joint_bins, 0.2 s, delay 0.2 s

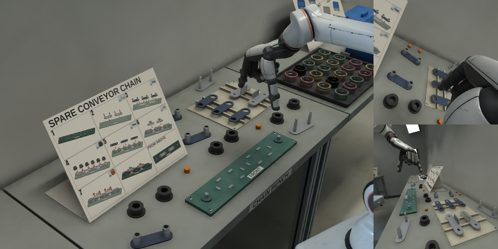R joints -5 -17 115 -19 53 -6, 536 55 242, 0 0 -100, 100 0 0, 97, tips 21 -16 175, 22 143 178, 9 62 106, -14 57 94, -30 55 85. Torso joints 442. Base. Camera -451 964 968, 70 -47 -54, -54 -84 3

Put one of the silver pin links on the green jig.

128 128 128 128 128 128 182 128 128 128 128 128 128 128 128 128 128 128 128 128 128 128 125 128 128 128
